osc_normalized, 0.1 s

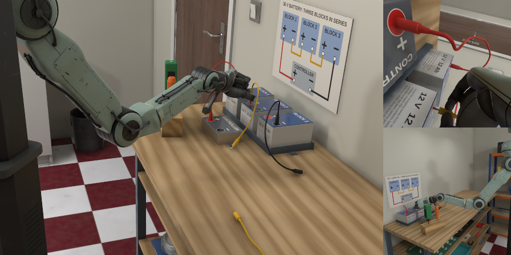R 814 -361 974, 44 -81 -39, 88 47 3, 0, tips 22 43 129, 25 67 131, 8 54 75, -14 52 67. Base. Camera -733 -627 1530, 87 27 -40, 32 -95 4

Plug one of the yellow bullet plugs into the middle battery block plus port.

[0.001, -0.001, -0.004, 0.000, 0.000, 0.000, 0.99, 0.000, 0.000, 0.000, 0.000, 0.000, 0.000, 0.000, 0.000, 0.000, 0.000, 0.000, 0.000, 0.000, 0.000, 0.000]
